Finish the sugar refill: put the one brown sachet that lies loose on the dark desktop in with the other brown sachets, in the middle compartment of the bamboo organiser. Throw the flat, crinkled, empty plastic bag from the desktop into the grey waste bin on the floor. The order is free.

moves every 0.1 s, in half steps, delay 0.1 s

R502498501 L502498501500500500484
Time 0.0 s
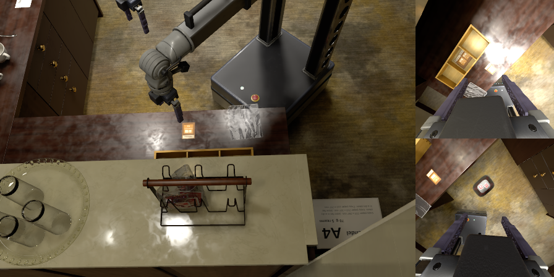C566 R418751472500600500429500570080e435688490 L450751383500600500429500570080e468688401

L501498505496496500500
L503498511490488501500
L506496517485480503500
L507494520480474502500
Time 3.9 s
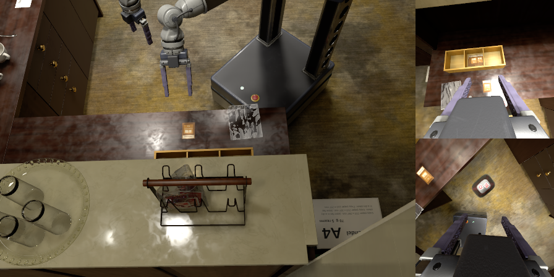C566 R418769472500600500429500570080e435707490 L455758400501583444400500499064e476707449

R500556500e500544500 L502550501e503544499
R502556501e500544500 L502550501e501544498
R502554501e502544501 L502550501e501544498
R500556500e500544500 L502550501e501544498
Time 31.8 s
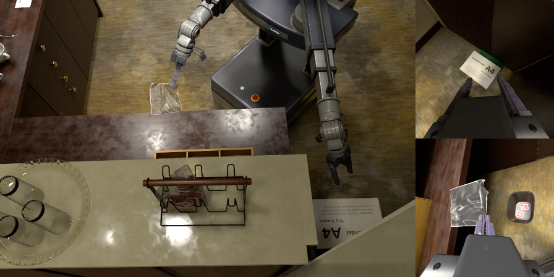C566 R432827457462577449495554584002e471778509 L600833352533587462425500434058e580778401

R433532560527502493500
R446528550523502492500
R469516530515500495500
R486508513508500498500
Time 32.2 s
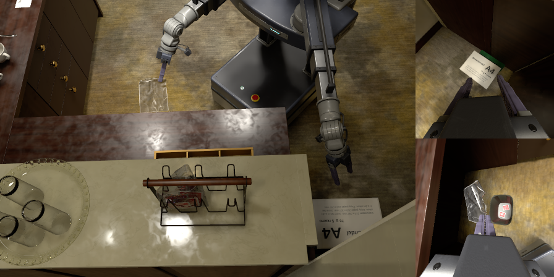C566 R421832467466586462498540592002e461778510 L600833352533587462425500434058e580778401

hold
R500500500
hold
hold
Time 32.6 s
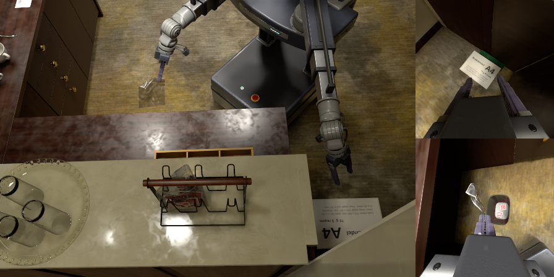C566 R420833468466587464498538593002e459778509 L600833352533587462425500434058e580778401

R499498502
hold
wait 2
R500502500 L500500500
R500506500 L500506500
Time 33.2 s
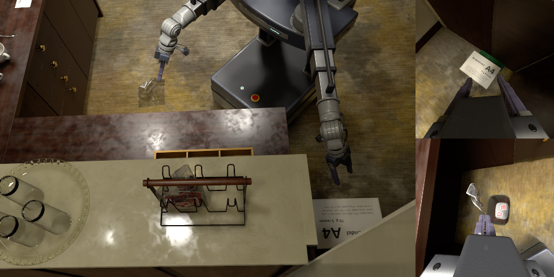C566 R420833468466587464498538592002e459778509 L600833352533587462425500434058e580778401

R500514500e502516501 L500512500e498516499
R500520500e500522500 L499520502e498522499
R500528500e500530500 L499528502e497530501
R500536500e500538500 L499534502e498538499
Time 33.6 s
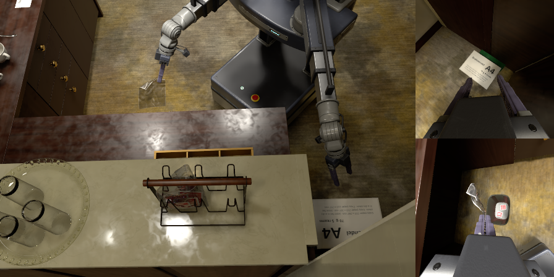C566 R420836468466587464498538592002e459781509 L600836352533587462425500434058e580781401

R499542502e498540499 L500540500e499540497
R499548502e498544499 L500546500e500544496
R500552500e496544495 L500552500e504544493
R500554500e496544495 L500554500e503544495
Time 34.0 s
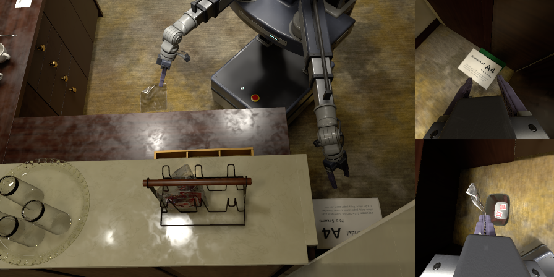C566 R420845468466587464498538592002e459790509 L600845352532587463425500434058e580790401

R500552500e498544496 L500552500e500544496
R499552502e498544499 L499550502e501544498
R499552502e498544499 L499552502e501544498
R500552500e498544499 L500550500e499544497
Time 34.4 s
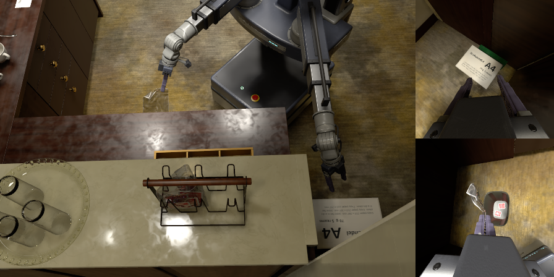C566 R420855468467588465499537593002e458800509 L600855352532588464425500434058e580800400

R500550500e500544500 L500550500e499544497
R500550500e500544500 L500550500e498544499
R499550502e500544500 L499550502e498544499
R499552502e498544499 L499550502e498544499
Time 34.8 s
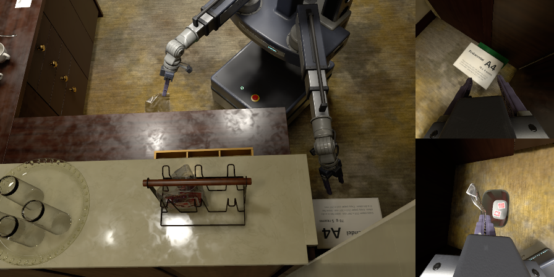C566 R420865468467587465499537593002e458810509 L600865352532588464425500434058e580810400

R500552500e498544499 L500552500e499544497
R500552500e499544497 L500552500e499544497
R500552500e498544499 L500552500e501544498
R500548500e500544500 L500548500e498544499
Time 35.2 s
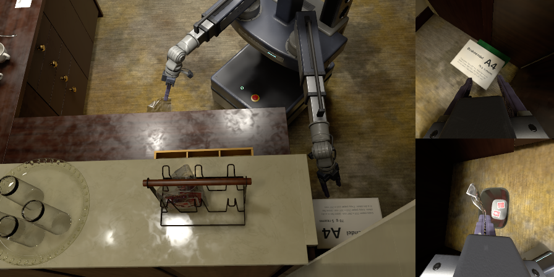C566 R420875468467588465499537593002e458820509 L600875352531588464425500434058e580820400

R500550500e500544500 L500548500e498544499
R499550502e500544500 L499550502e498544499
R499550502e498544499 L499550502e498544499
R500550500e500544500 L500550500e498544499
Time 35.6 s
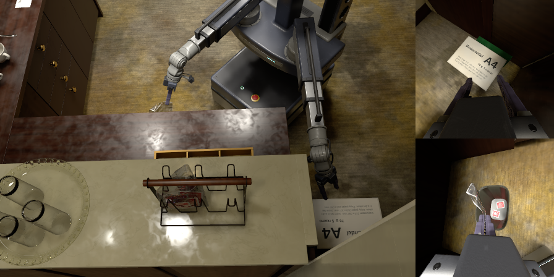C566 R420885468467587465499537593002e458830509 L600885352532588464425500434058e580830400

R500552500e499544497 L500550500e499544497
R500552500e498544499 L500550500e501544498
R500552500e498544499 L500550500e501544498
R500552500e498544499 L500552500e501544498
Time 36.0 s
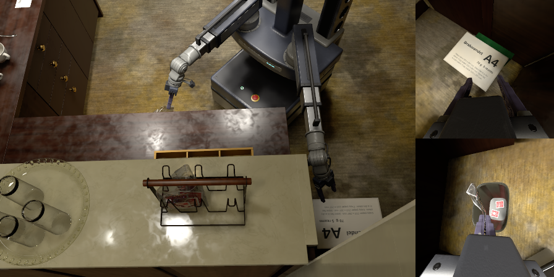C566 R420895468467588465499537593002e458840508 L600895352532588464425500434058e580840400

R499552502e500544500 L499552502e501544498
R499550502e502544501 L499548502e498544499
R500548500e502544501 L500548500e498544499
R500550500e500544500 L500548500e499544497
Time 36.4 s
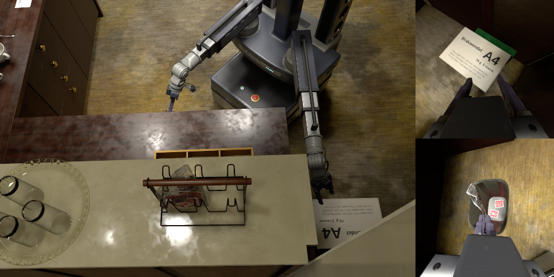C566 R420906468467587465499537593002e458853509 L600906352532588463425500434058e580853400

R500550500e500544500 L500550500e499544497
R500548500e500544500 L500548500e498544499
R500542500e502544504 L500542500e496544502
R499534502e504538505 L500532500e495538504
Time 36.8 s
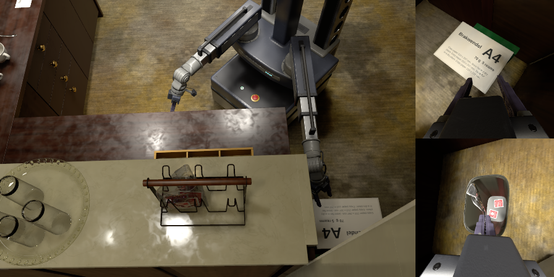C566 R420915468467587464499537593002e458860509 L600915352532587463425500434058e580860400

R499524502e502528504 L499524502e496528502
R500514500e502516501 L499512502e497516501
R500506500e500508500 L500506500e498508499
L500500500
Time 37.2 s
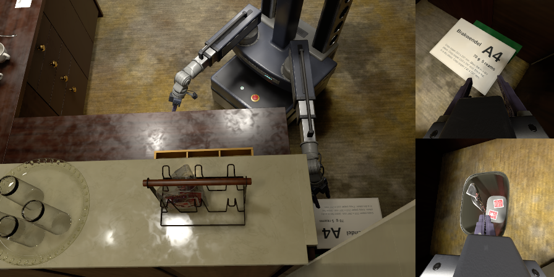C566 R420921468466587464498538592002e459867509 L600921352533587462425500434058e580867401

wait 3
R500498500500500500540
R500498500500500500540
R500498500500500500540
R500498500500500500540
R500498500500500500540
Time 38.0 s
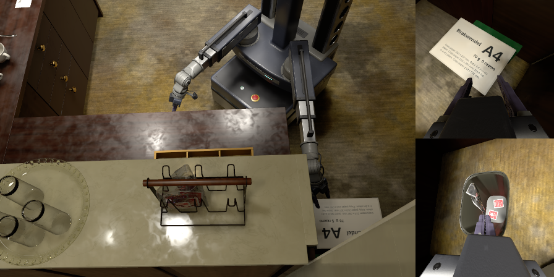C566 R420921468466587463498538592004e459867509 L600921352533587462425500434058e580867401

R500498500500500500540
R500498500500500500540
R500498500500500500540
R500500500500500500534
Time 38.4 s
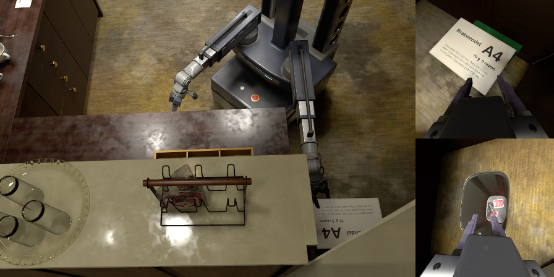C566 R420921468466586463498538592040e459867509 L600921352533587462425500434058e580867401

hold
hold
hold
hold
